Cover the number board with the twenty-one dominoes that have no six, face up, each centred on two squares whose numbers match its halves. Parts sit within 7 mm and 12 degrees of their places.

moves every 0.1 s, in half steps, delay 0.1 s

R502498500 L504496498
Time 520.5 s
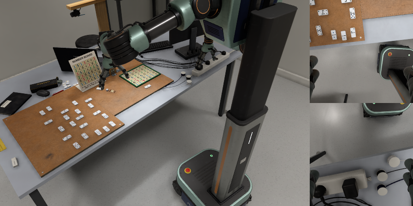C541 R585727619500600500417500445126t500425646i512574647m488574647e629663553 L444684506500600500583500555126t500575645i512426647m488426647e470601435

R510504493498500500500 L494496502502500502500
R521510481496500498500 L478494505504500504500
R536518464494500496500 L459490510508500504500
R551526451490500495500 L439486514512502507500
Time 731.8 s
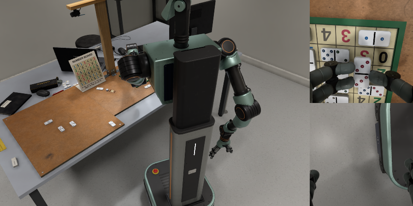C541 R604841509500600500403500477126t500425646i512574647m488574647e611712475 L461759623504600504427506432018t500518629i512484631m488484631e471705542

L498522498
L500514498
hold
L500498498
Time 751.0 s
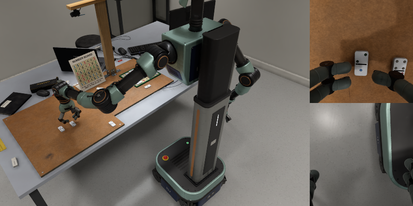C541 R617841578500600500416500445126t500425646i512574647m488574647e636712548 L370759511500600500427500432027t500523630i512479631m488479631e438690471

L502524502
L502512500
L502504500
hold
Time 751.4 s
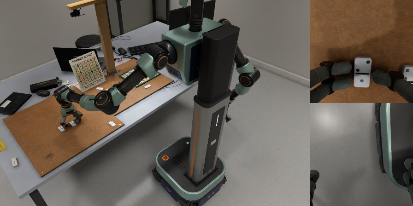C541 R617841578500600500416500445126t500425646i512574647m488574647e636712548 L370764511500600500427500431027t500523630i512479631m488479631e439692472

hold
hold
hold
L500496500
hold
L500496500
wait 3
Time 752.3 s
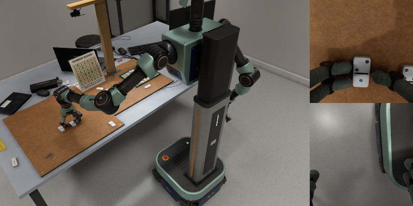C541 R617841578500600500416500445126t500425646i512574647m488574647e636712548 L370764511500600500427500431027t500523630i512479631m488479631e439692473

Lt500493500i500505500m500505500
hold
Li500505500m500505500
Lt500497500i500506500m500505500
L502498500t500501499i500501499m500501499
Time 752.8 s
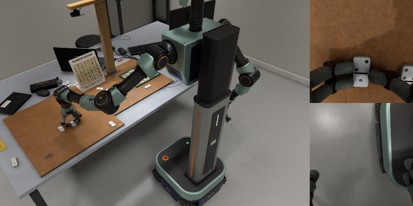C541 R617841578500600500416500445126t500425646i512574647m488574647e636712548 L370764511500600500427500431018t500518630i512483632m488483631e439692473

Lt500499497i500502498m500502498
L502496500t500498497
L502486500t500496498i500503499m500503499
L508476508
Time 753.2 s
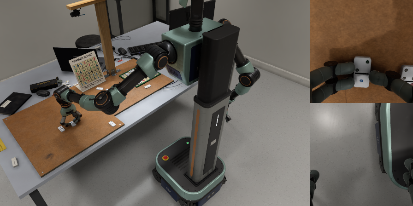C541 R617841578500600500416500445126t500425646i512574647m488574647e636712548 L370763511500600500427500431018t500518629i512484630m488483630e438692472

L515470523
L525470544
L534474564500500498500
L543482579
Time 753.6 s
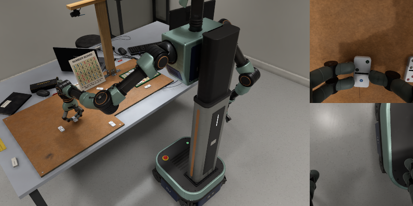C541 R617841578500600500416500445126t500425646i512574647m488574647e636712548 L375757519500600500427500431018t500518629i512484631m488484631e438692473

L549488587502500498500
L551492591
L552496595
L553498593502500498500
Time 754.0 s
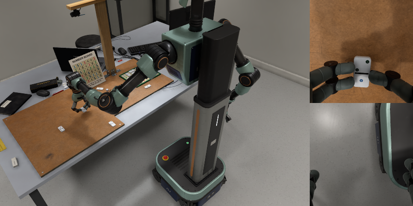C541 R617841578500600500416500445126t500425646i512574647m488574647e636712548 L385756539501600501427501432018t500518629i512484631m488484631e441702483

L553498591
L551498591
L551498591500500498500
L553498593
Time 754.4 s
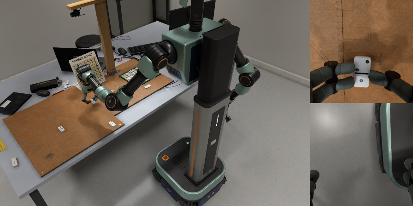C541 R617841578500600500416500445126t500425646i512574647m488574647e636712548 L396756559502600502427503431018t500518629i512484631m488484631e447713500

L553498593502500498500
L553498591
L553500591
L551500589
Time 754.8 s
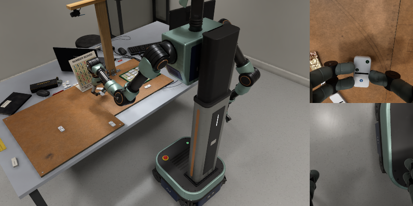C541 R617841578500600500416500445126t500425646i512574647m488574647e636712548 L407756579503600503427504431018t500518629i512484631m488484631e456718520

L549498589502502498500
L551498591
L551498589502500500500
L553498591
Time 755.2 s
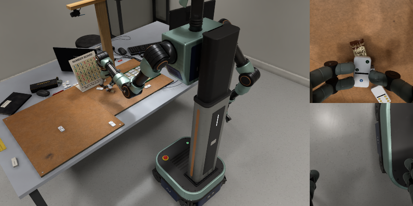C541 R617841578500600500416500445126t500425646i512574647m488574647e636712548 L418756599504600503427505432018t500518629i512484631m488484631e465717538

L551498591502500498500
L551496591
L551496589
L551498589502500500500
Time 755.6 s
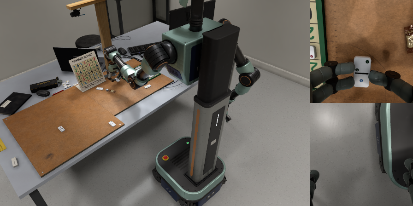C541 R617841578500600500416500445126t500425646i512574647m488574647e636712548 L429756619505600504427506432018t500518629i512484631m488484631e472711553

L547498583
L538498566
L527496548504500498500
L515498525
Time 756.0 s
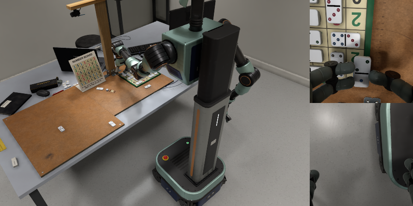C541 R617841578500600500416500445126t500425646i512574647m488574647e636712548 L437756634506600505427507432018t500518629i512484631m488484631e475703563

L506498508
hold
hold
hold
hold
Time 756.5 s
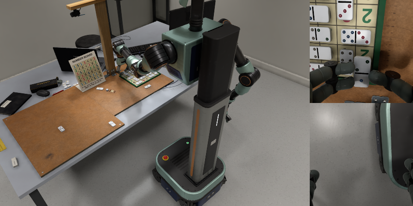C541 R617841578500600500416500445126t500425646i512574647m488574647e636712548 L438756636506600506427508432018t500518629i512484631m488484631e475702564

hold
L498500496
hold
L500498496
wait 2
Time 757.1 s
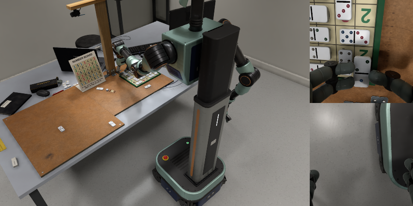C541 R617841578500600500416500445126t500425646i512574647m488574647e636712548 L438756635506600506427508432018t500518629i512484631m488484631e475703564

L500512498500498500500
L500524498
L500528498
L500524498
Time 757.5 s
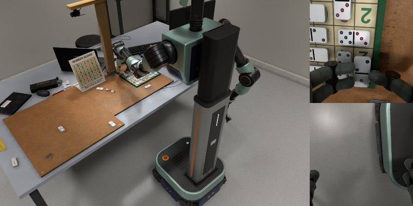C541 R617841578500600500416500445126t500425646i512574647m488574647e636712548 L438759635506600505428508432018t500518629i512484631m488484631e474703563

L500512498
L500502498
hold
hold
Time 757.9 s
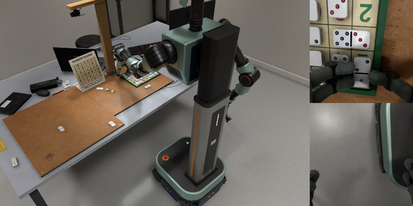C541 R617841578500600500416500445126t500425646i512574647m488574647e636712548 L438762635506600506428508432018t500518629i512484631m488484631e474703563

Lt500499499i500502499m500502499
L500496498t500500499i500501500m500501500
L500494498t500502500i500498500m500498500
L500492498t500503500i500496500m500496500
L500488498t500504500i500494500m500495500
L500484496i500496500
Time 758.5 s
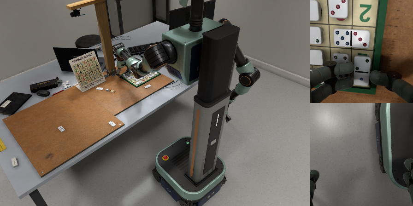C541 R617841578500600500416500445126t500425646i512574647m488574647e636712548 L438761635506600506428508432024t500521629i512480631m488480631e474703563

L493480484
L482480467
L467484444498500502500t500500501
L454486425
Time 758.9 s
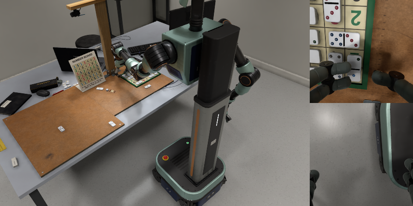C541 R617841578500600500416500445126t500425646i512574647m488574647e636712548 L434757629505600505427507432027t500523629i512478631m488479631e474707559

L447490415
L445494409
L444498404498500500500
L443498406498500502500
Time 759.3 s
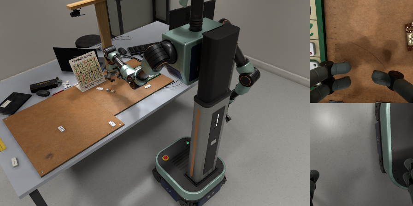C541 R617841578500600500416500445126t500425646i512574647m488574647e636712548 L422756609505600505427507431027t500523630i512478631m488479631e467714546

L443498406
L445498407
L445498407498500500500
L445498409
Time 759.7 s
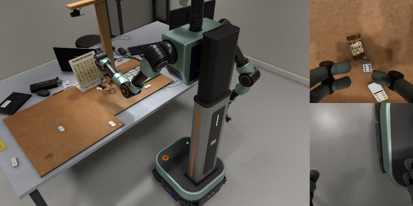C541 R617841578500600500416500445126t500425646i512574647m488574647e636712548 L410756589504600504427505431027t500523630i512478631m488479631e458717529

L445498411498500502500
L445500409
L447498409
L445498407498500502500
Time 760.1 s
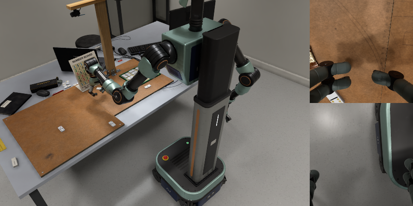C541 R617841578500600500416500445126t500425646i512574647m488574647e636712548 L397756569503600503427504431027t500523630i512478631m488479631e449714511

L445498409
L443498406
L445498409
L445498409498500502500
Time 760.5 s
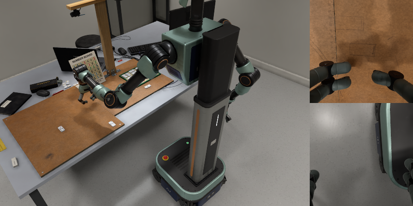C541 R617841578500600500416500445126t500425646i512574647m488574647e636712548 L385756549503600502427503431027t500523630i512478631m488479631e442707495

L447498411
L445496409
L447498409500500502500
L445498409
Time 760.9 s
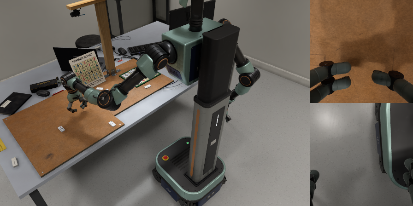C541 R617841578500600500416500445126t500425646i512574647m488574647e636712548 L373756529502600501427502431027t500523630i512478631m488479631e437698483

L445498409498500502500
L445496409
L449496415498500502500
L454498423
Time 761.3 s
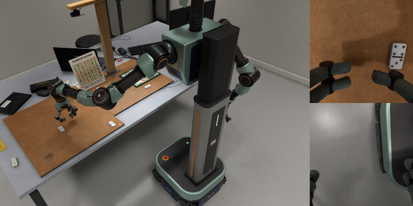C541 R617841578500600500416500445126t500425646i512574647m488574647e636712548 L361756510501600501427501431027t500523630i512478631m488479631e434691480

L465498440
L478498463
L491496483498502502500
hold
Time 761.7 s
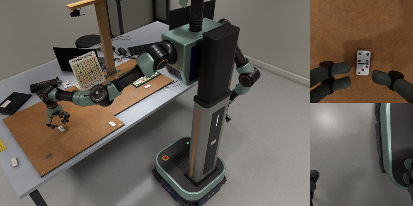C541 R617841578500600500416500445126t500425646i512574647m488574647e636712548 L355756500501600500427501432027t500523630i512478631m488479631e432688482

L502496500
hold
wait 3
L504496504
hold
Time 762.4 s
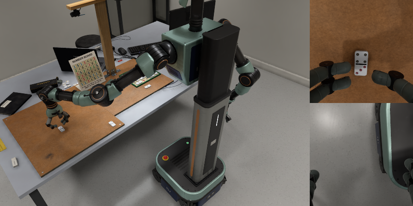C541 R617841578500600500416500445126t500425646i512574647m488574647e636712548 L355756500500600500427500432027t500523630i512478631m488479631e432688482

hold
hold
L502518500
L502538498
